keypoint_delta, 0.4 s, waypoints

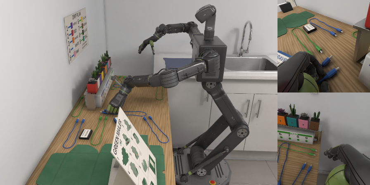R 58 565 2011, -14 90 -40, -95 0 32, 96, tips 15 -12 123, 21 106 124, 4 106 125, -13 107 122, -28 104 102. L -181 767 1409, -40 91 14, 33 0 94, 9, tips 17 -30 106, 18 -64 107, 6 -43 74, -10 -40 66, -22 -39 59. Base. Camera 764, 0 41 91, 100 1 0

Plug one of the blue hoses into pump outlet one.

R499499500501501500501501500t500500500i500500500 L479504502503500504501500496t500500499i500500500m500500500r500500499l500500500 B500500500
